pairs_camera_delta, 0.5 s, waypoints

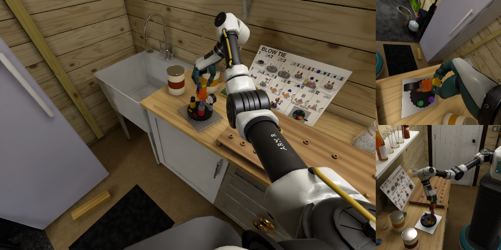R 67 -179 716, 0 67 74, -100 2 -2, 21, tips 16 27 124, 24 62 125, 7 64 126, -10 41 57, -22 41 52. Base. Head -21 48. Camera 1548, 0 -67 -75

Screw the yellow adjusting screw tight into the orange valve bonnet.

position x=+0 y=+0 z=+0 rotation rx=+0.2 ry=+22.4 rz=+25.0 grip=-17 thumb thumb_x=+2 thumb_y=+28 thumb_z=-10 index index_x=-2 index_y=-14 index_z=-4 middle middle_x=-1 middle_y=-15 middle_z=-6 ring ring_x=-1 ring_y=+1 ring_z=-1 little little_x=+0 little_y=+0 little_z=+0 | base forward=+0 left=+0 turn_left=+0.0
